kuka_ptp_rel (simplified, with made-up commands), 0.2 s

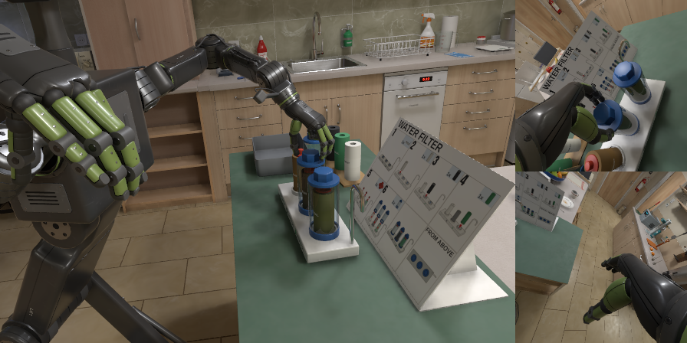R joints 38 111 6 117 112 -87 27, 308 -382 463, 0 0 -100, 100 0 0, 96, tips 15 -12 123, 21 106 124, 4 106 125, -13 107 122, -28 104 102. L joints 118 69 -122 118 74 -49 37, 472 270 211, 0 0 -100, -95 32 0, 59, tips 15 -10 124, 24 -84 125, 6 -83 125, -10 -40 66, -21 -39 59. Torso joints 442. Base. Camera 543 -652 595, -21 88 -42, 98 19 -9

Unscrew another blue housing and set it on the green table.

L: PTP_REL {A1 -1.98, A2 0.79, A3 1.89, A4 -5.11, A5 16.41, A6 3.25, A7 -28.41}
L: GRIP(59.2)
